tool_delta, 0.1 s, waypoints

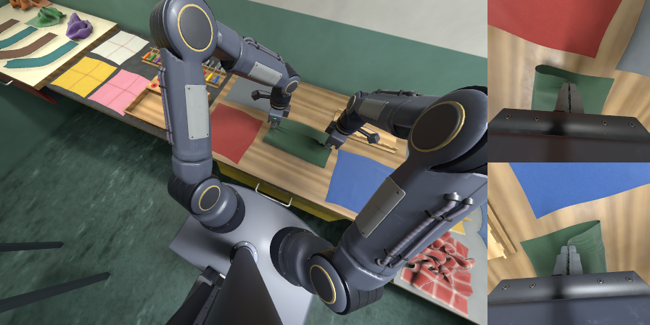R 336 584 331, 0 100 0, -58 0 -81, 2. L 125 582 432, 0 100 0, 29 0 96, 2. Base. Head 30 66. Camera 1464, 0 92 40, 100 0 0

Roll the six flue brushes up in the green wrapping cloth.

R499494502500500527501 L500506503499500473501 B500500500
